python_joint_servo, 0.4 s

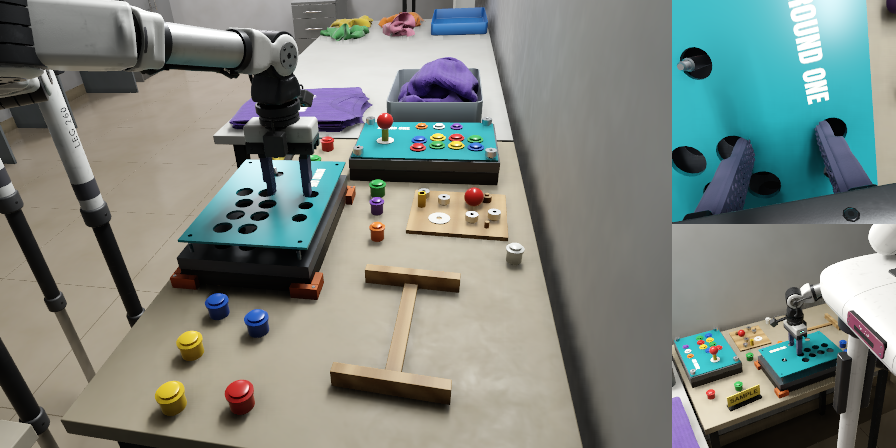R joints 42 107 -100 121 -81 74 -23, 641 118 89, 1 -1 -100, 99 15 1, 52. Torso joints 609. Base. Camera 1004 -554 480, -33 78 -52, 93 35 -7
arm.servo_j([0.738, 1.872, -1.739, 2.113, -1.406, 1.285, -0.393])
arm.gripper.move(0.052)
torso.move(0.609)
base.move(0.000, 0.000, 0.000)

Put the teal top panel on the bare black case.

arm.servo_j([0.740, 1.871, -1.742, 2.122, -1.410, 1.282, -0.386])
arm.gripper.move(0.042)
